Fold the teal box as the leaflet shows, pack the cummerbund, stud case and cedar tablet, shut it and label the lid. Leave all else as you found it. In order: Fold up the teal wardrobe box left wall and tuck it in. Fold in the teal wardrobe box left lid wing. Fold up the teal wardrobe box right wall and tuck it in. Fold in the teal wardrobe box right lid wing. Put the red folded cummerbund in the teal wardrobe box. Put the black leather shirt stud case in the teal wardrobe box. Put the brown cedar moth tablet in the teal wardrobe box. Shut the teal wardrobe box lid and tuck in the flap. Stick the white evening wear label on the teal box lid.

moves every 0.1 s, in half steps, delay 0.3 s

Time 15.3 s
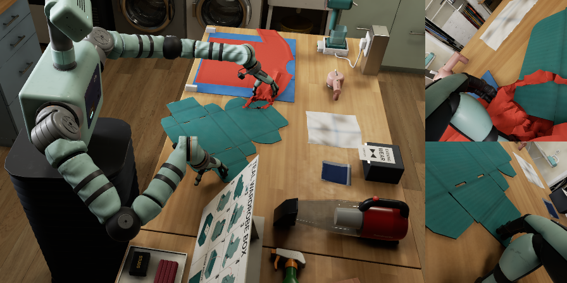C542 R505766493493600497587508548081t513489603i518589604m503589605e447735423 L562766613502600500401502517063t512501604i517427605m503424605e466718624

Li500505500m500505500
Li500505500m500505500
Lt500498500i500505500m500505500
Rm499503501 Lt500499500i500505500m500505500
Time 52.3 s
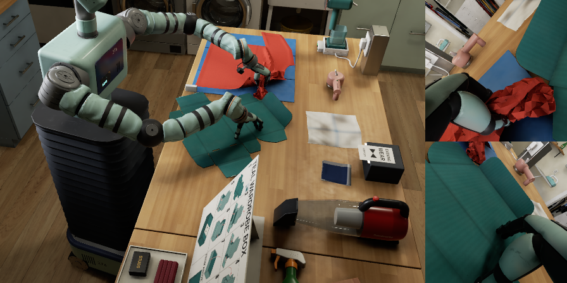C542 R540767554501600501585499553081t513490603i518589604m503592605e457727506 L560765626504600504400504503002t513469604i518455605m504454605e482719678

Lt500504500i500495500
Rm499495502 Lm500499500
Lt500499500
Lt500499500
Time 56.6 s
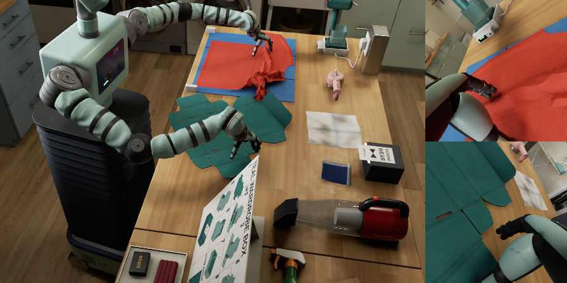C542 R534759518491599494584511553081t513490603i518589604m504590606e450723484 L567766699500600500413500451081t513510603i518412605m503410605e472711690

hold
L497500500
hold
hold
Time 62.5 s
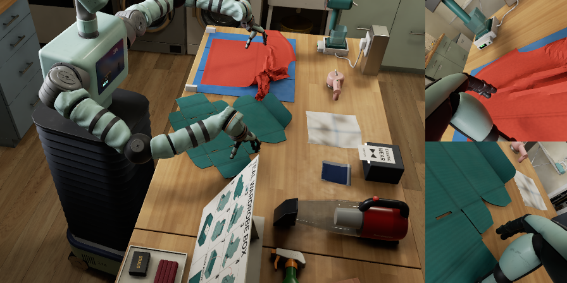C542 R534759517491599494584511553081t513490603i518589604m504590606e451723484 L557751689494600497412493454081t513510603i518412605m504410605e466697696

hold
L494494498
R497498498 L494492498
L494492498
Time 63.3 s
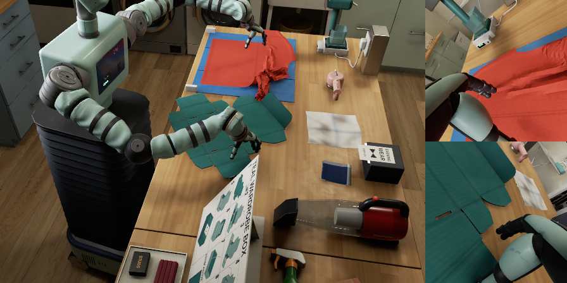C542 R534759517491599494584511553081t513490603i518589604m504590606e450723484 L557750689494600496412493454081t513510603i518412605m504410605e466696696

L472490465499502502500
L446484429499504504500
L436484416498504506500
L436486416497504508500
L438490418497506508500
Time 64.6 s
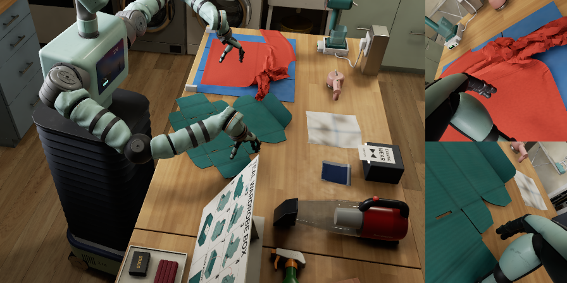C542 R534759517491599494584511553081t513490603i518589604m504590606e450723484 L524747645481598493410480462081t513510603i518412605m504410605e463686697

L436510419496508512500
L436512419496508512500
L436516419496506512500
L438518420496506512500
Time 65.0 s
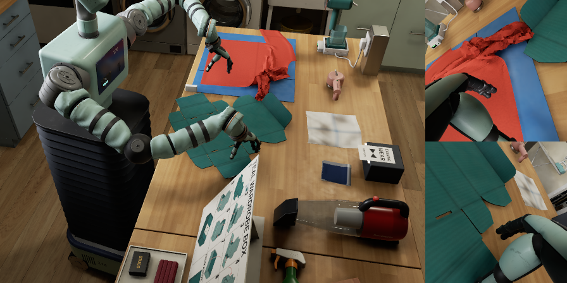C542 R534759517491599494584511553081t513490603i518589604m504590606e450723484 L510749627474596491410472467081t513510603i518412605m504410605e471695693

L442518426496506512500
L464510456e529532467
L487500484499502502500
hold
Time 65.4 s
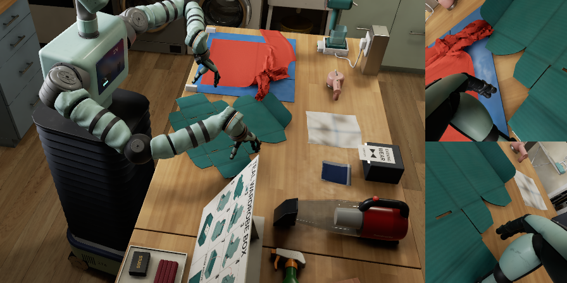C542 R534759517491599494584511553081t513490603i518589604m504590606e450723484 L496754610465593490411464472081t513510603i518412605m504410605e482704682

hold
hold
hold
R498498499 L500498500
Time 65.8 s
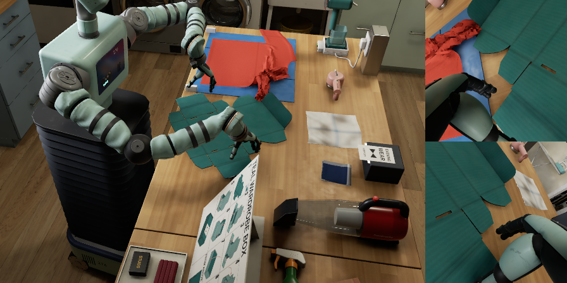C542 R534759517491599494584511553081t513490603i518589604m504590606e450723484 L495754608464593489411463473081t513510603i518412605m504410605e483706681

L500500500
hold
hold
hold
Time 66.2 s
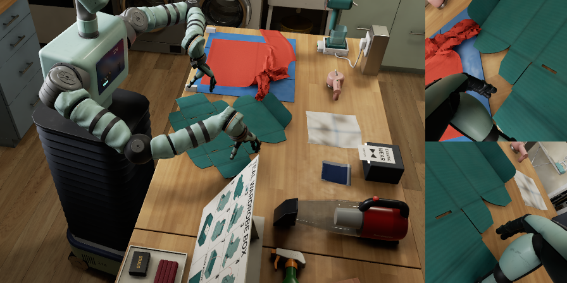C542 R534759517491599494584511553081t513490603i518589604m504590606e451723484 L495754608464593489411463473081t513510603i518412605m504410605e483706681

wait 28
R498500499 L498500499
R497518495500502500500 L504520495500502500500
R493536492500504500500 L506538492500506500500
R495536493501504498500 L503538492
R495524496 L499528492
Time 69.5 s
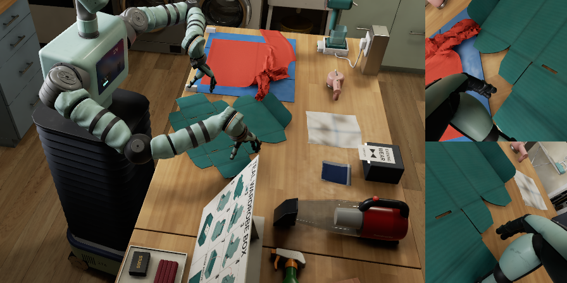C542 R534760517491599494584511553081t513490603i518589604m504590606e450724484 L496755608464593489411463474081t513510603i518412605m504410605e483708681

R488512496 L491514483
R479504494 L486502476
R475502490499502502500m500498500 L486500482499502502500
R473502489498504503500 L491498493499506504500m501501501
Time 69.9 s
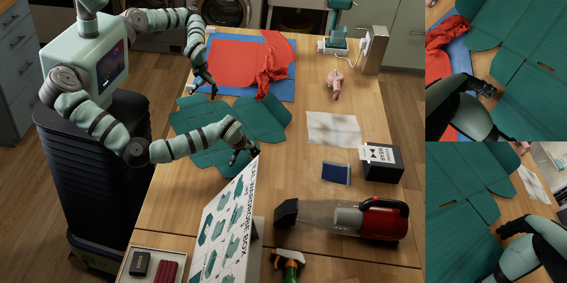C542 R533766516492600495585510551081t513490603i518589604m503590605e448728483 L497763606464593490411463476081t513510603i518412605m503410605e484714679

R466500488499508504500m500495501 L492498497499508504500
R459500488498512506500m500494501 L491498498498510506500
R454498487497512508500m500493501 L488498498498512506500m501502501
R454498487497510508500 L488498498498512506500
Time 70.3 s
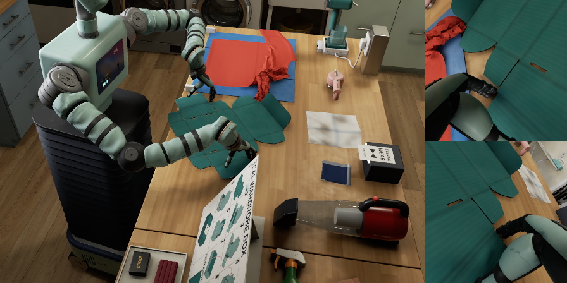C542 R528767515492600495586510549081t513490603i518589604m503594604e444730479 L495763604463593491410462478081t513510603i518412605m503409605e485714677

R471500492498506506500m501494502
Lm501503501
L496500499500502503500
R496502499 Lm501503501
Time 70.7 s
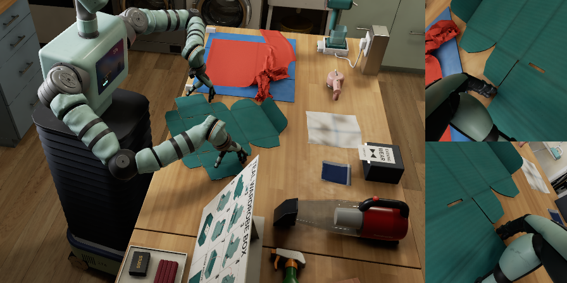C542 R520766512488599494590513542081t513490603i518589604m503590604e439731473 L493763604460591494410460485081t513510603i518412605m503409605e484715678

hold
hold
Rm501494501
hold
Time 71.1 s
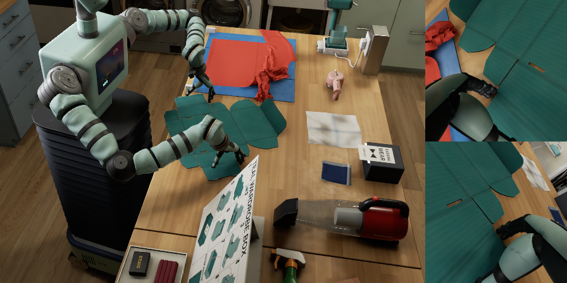C542 R519766512488599494590513541081t513490603i518589604m503590605e439731473 L493763604460591494410459486081t513510603i518412605m504411605e484714678

Lm500501501
Li500498499
hold
Rm501495502
Li500498499m500500501
hold
Rm500496501
Li500497499
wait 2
Lm500500499
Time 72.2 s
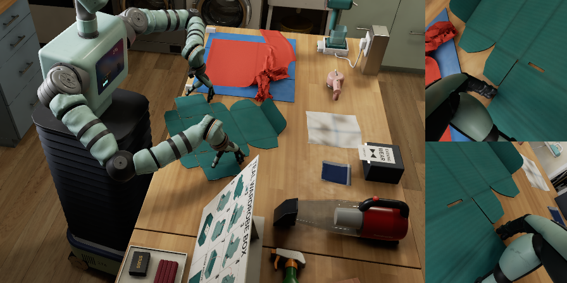C542 R519766512488599494590513541081t513490603i518589604m503589605e439731473 L493763604460591494410460486081t513510603i518414605m504411606e484714678

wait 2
Lm499499500
Rm501497501
Li500498499
Lm500499501
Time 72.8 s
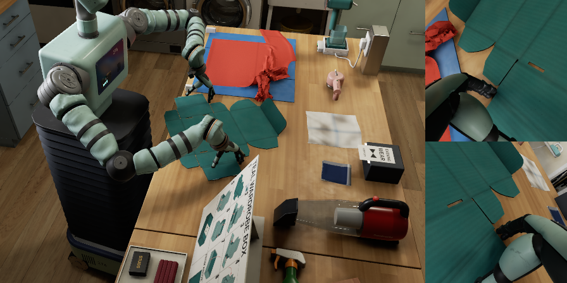C542 R519766512488599494590513541081t513490603i518589604m504589605e439731473 L493763603460591494410459486081t513510603i517412605m503410605e484715678

hold
Li501497499
hold
Li500498499
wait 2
Lm499499500
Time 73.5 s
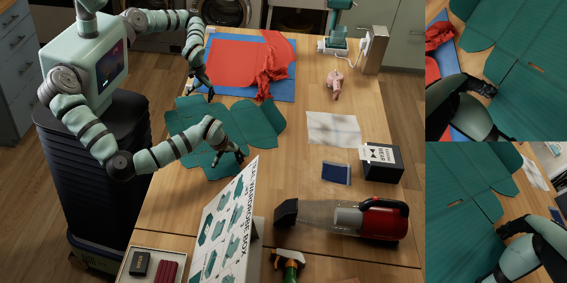C542 R519766512488599494590513541081t513490603i518589604m504589605e439731473 L493763604460591494410459486081t513510603i518412604m504411605e484715678

Rm500497500
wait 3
R481500495498506506500 L496500499499504504500
R462498490497510508500 L493498499498508506500
R444498487496514512500m500497501 L490498497499514507500m500499500e497510500
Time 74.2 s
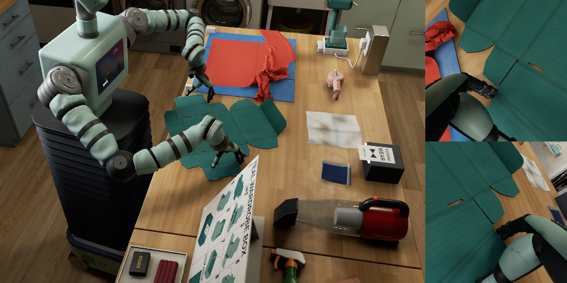C542 R519766512488599494590514541081t513490603i518589604m504589605e439731473 L493763603460591494410459486081t513510603i517414605m503411605e484715678

R431496484495518516500 L487498494500518510500e498514496
R421496484495520519500m500497502 L485498493500520510500m501500501
R417494483495522522500 L485498490500522510500m502501501
R414494483495522526500 L483498489498522512500
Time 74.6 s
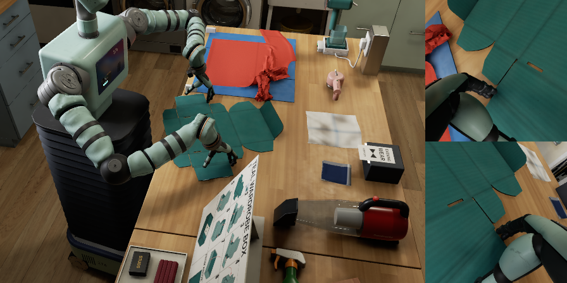C542 R508765510480598493593521531081t513490603i518589604m504590605e433730467 L492762603455589498411455495081t513510603i517414605m502409605e484716678

R416496484495522526500 L484498488500522513500
R422496486496520528500 L486498486501522511500
R427496489498520529500 L486498486501520508500m502500500
R433496491497518526500 L487498487501518508500i501496498
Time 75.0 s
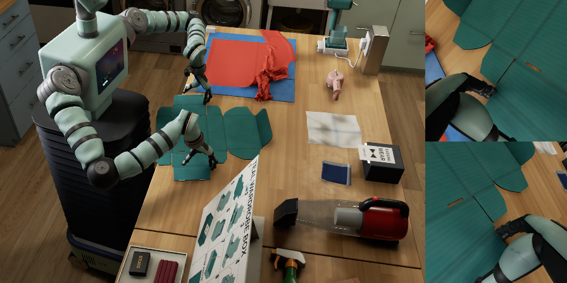C542 R490763507465594494592535515081t513490603i518589604m504590605e427724459 L489762602450586506414450510081t513510603i517414605m503410605e485717676

R441498491499516524500 L490498487501516508500i501495498
R452498493499512520500 L489498489501512508500i501494498
R462498496500508516500 L490498490501510506500
R474500497501506511500m499500500 L492500494i502494498
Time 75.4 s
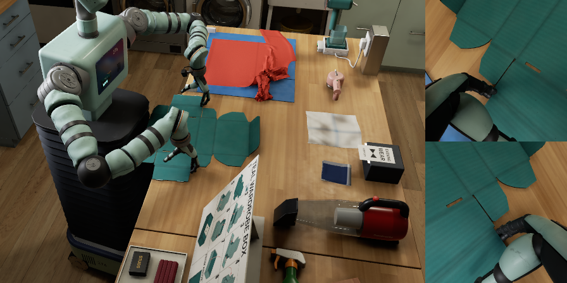C542 R476762505450586499586550502081t513490603i518589604m504588606e423717454 L487761599447584514419445521081t513510603i517414605m504410605e487717673

R484500498501504508500m499501500 L494500498502504504500
Rm499502499 Li502495498
R500496500499500502500m500503499 L498496499i503495498
R514466508500500497500 L513472500496500499500m500502501e500492503
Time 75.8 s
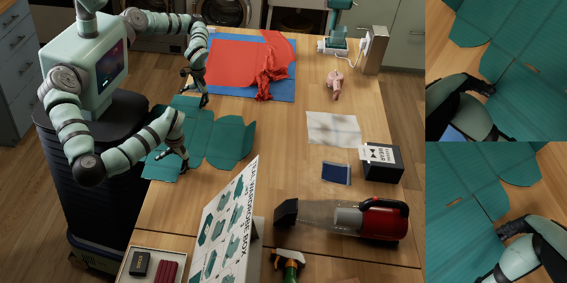C542 R471761505444583502583556498081t513490603i518589604m503587606e422715453 L486761598446583517421444524081t513510603i517411604m504409605e488717671

R532436518500498490500 L530450501491498495500i501497499e498480512
R551446535499496479500 L549462503483496489500i499501500m499501500e488496518
R560472550499494469500 L563486504477494484500e474526523
R556486555501492463500 L569498503474492482500i499502501
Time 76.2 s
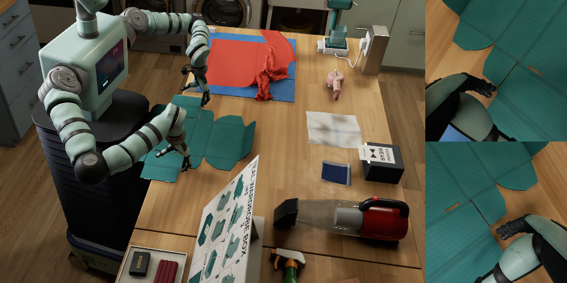C542 R474754506447585501585553499081t513490603i518589604m503589605e426711454 L490755598447584514420446526081t513510603i519409603m504410606e488715672

R543492555501492463500 L567500502472492480500
R520500562501492463500e512548527 L566500501471492482500
R498508570504490462500e505558529 L566500501471492482500m500499500
R485518583503490464500e507560536 L564500502468494482500
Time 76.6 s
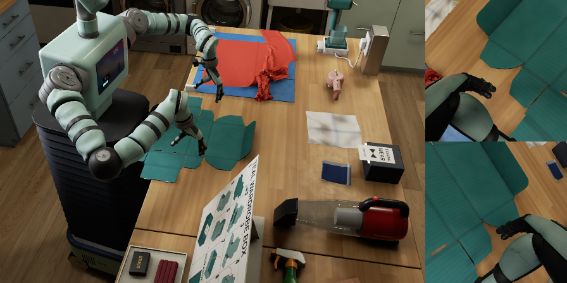C542 R488751518470595499595530503081t513490603i518589604m503589605e433715460 L505754598458591494413461530081t513510603i518410604m503411605e482722677

R478526595503490467500e511564547 L565500505468494485500
R473530601504490472500 L565500511469494488500
R472532593505492478500 L563502514466496491500
R482520555504496485500 L560500514465498493500e476548481
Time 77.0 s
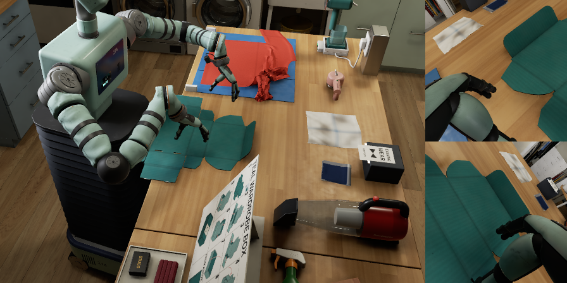C542 R487755536496600499599504511081t513490603i518589604m503589605e435728468 L521755598469591471408479533081t513510603i518411604m503410605e474732678

R490504515 L555500511465498493500
R496498499 L551498510465498495500
L548498510466498498500
L547500512466500498500
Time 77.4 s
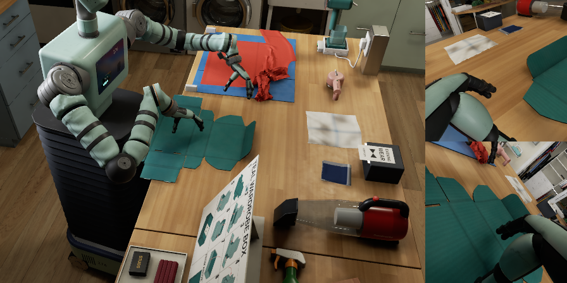C542 R484760550508600501599492515081t513490603i518589604m503589605e436737476 L535755600474581448407492535081t513510603i518411604m503410605e470741675

L544498512466500498500
L541498512467500500500
L537498511469502501500
L521498506482502501500
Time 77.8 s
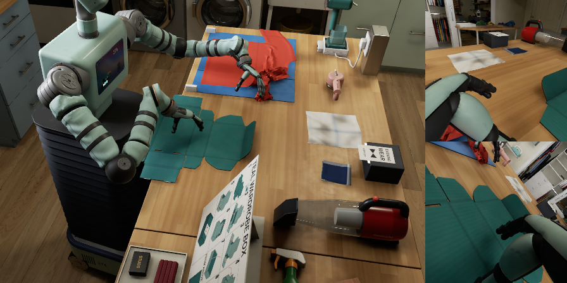C542 R484760550507600501599493515081t513490603i518589604m503589605e436736476 L546755602474565428407502536081t513510603i518411604m503410605e470746669

L506496499494500501500
hold
hold
hold
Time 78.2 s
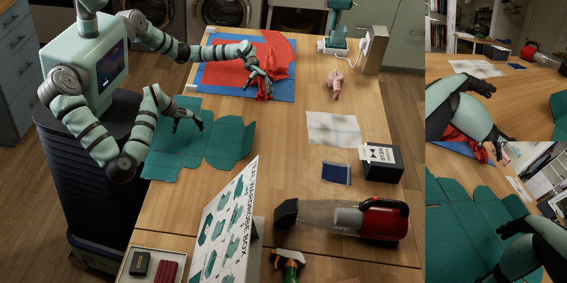C542 R484760550507600501599493515081t513490603i518589604m503589605e436736476 L552755604472553420407507536081t513510603i518411604m503410605e472747664

hold
B497499500
B488494500
B475488500
B463483500
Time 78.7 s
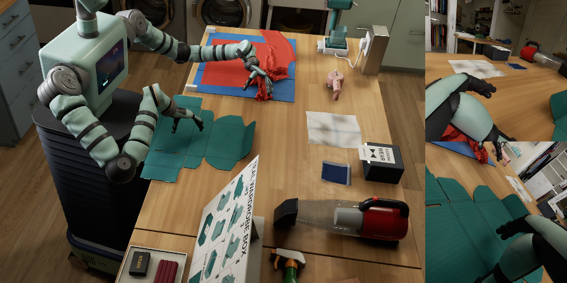C542 R484760550507600501599493515081t513490603i518589604m503589605e436736476 L552755604473553420407507536081t513510603i518411604m503410605e472747664

B454480499
B449477499
B448476500
B451477500
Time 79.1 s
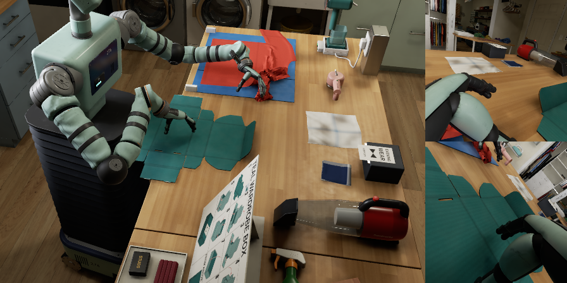C542 R470760548507600501599493515081t513490603i518589604m503589605e419737474 L538755602472553420407507536081t513510603i518411604m503410605e455748664

B457481500
B466485500
B478490499
hold
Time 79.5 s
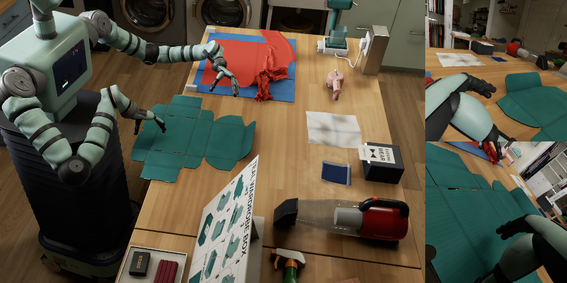C542 R444760546508600501599492515081t513490603i518589604m503589605e395736472 L512754600473553420407507536081t513510603i518411604m503410605e432747661

hold
hold
hold
hold
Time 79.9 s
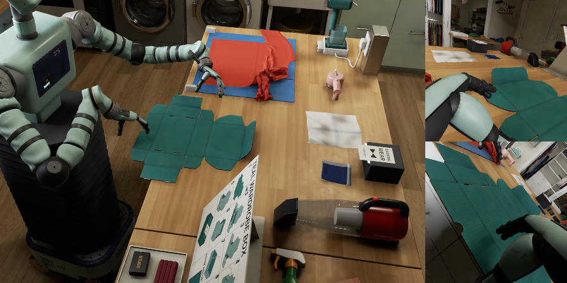C542 R435759545508600501599492514081t513490603i518589604m503589605e389736472 L503754599473553420407507536081t513510603i518411604m503410605e426747660

hold
hold
hold
hold
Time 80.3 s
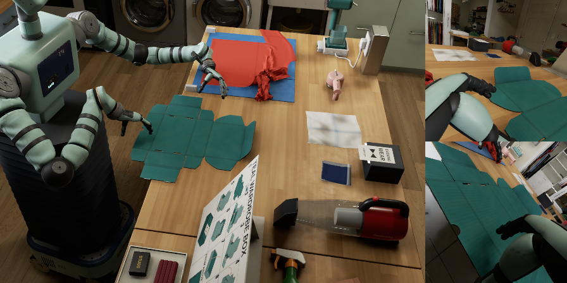C542 R437760545507600501599493514081t513490603i518589604m503589605e389736472 L505755599472553420407507536081t513510603i518411604m503410605e425747660

hold
hold
Rt514507502i501505498m500503500
Rt540532497i502515492m500510498
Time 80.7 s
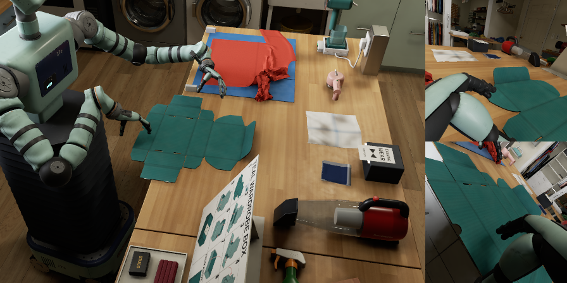C542 R437760545507600501599493514081t513490603i518589604m503589605e389736472 L505755599472553420407507536081t513510603i518411604m503410605e426747660

Rt549558483i504525483m500527490
Rt531574466i504525481m500528488
Rt497569461i503516486m500525485
Rt482545473m500514489
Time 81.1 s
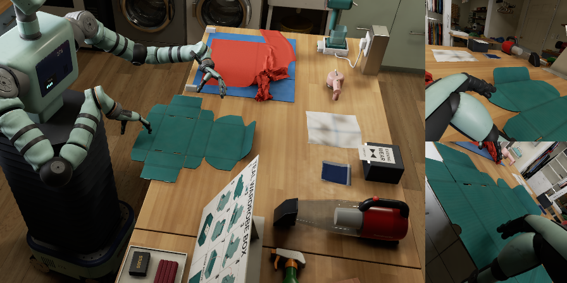C542 R437760545507600501599493514078t541507604i519598600m503597604e389736472 L505754599472553420407507536081t513510603i518411604m503410605e426747660

Rt486521487i500502497m500508493
Rt491507496i500503496
R493502502t495502500 L501498498
R476524517499500494500t497501500 L524502501500502500500
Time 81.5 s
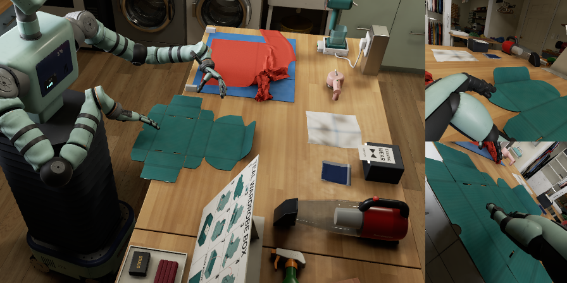C542 R437760545507600501599493514027t553583564i522618585m503627588e389736472 L505755599472553420407507536081t513510603i518411604m503410605e426747660

R460548532502502488500t499501500 L544506502500504500500
R452558538503502487500 L533504500
R453558537502502488500
R469546524501500493500
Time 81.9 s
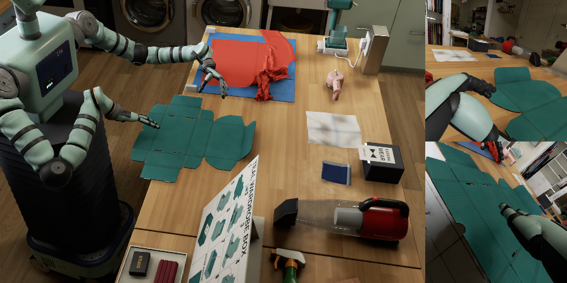C542 R434764548510599501598490514025t547587563i522620581m503629586e386742474 L509755600471553420408507538081t513510603i518411604m503410605e431745656

R489534507e494504498 L500500497
R501526498e501494493 L530522485
R505520497m500497502e499496494 L555542469
R507516495e501496496 L551538451
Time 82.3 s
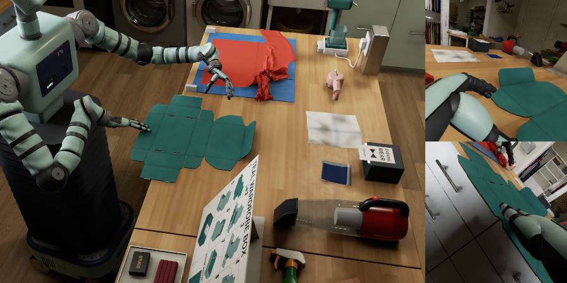C542 R426776555517598502598483513025t547587563i522620581m503629586e381749478 L512756600471553420408507538081t513510603i518411604m503410605e432744655

R502512497m500499500e502496497 L535526436
R500504497m500501499 L515512430
Rm500502498 L497502429
L490498429
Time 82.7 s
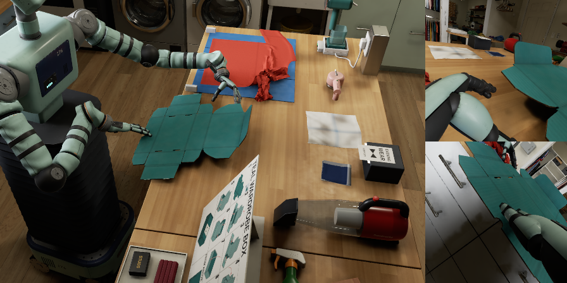C542 R428781554517599502598483513024t547587563i522620581m504627587e381749477 L522764592470552420408506539081t513510603i518411604m503410605e442738641

Rm499500500 L490496429
R500498500 L489498430
R500496500 L488498434
R498488499m500499501 L489496459
